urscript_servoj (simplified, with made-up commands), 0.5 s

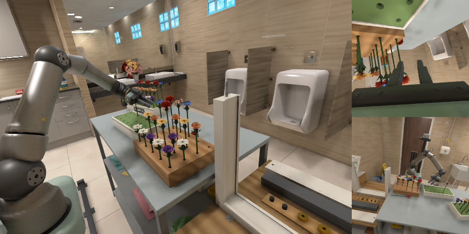R joints -47 34 -5 88 -61 74 126, 581 250 315, 58 -65 -50, 79 60 13, 29. Torso joints 440. Base. Camera 195 -581 566, 52 78 -35, 81 -58 -10
servoj([-0.8238, 0.5983, -0.0886, 1.5272, -1.0583, 1.3001, 2.2052])
rq_move(189)
set_torso([0.440])
set_base([0.000, 0.000, 0.0000])

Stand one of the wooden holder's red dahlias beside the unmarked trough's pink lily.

servoj([-0.6842, 0.7502, -0.1159, 1.2753, -0.8321, 1.4603, 2.1717])
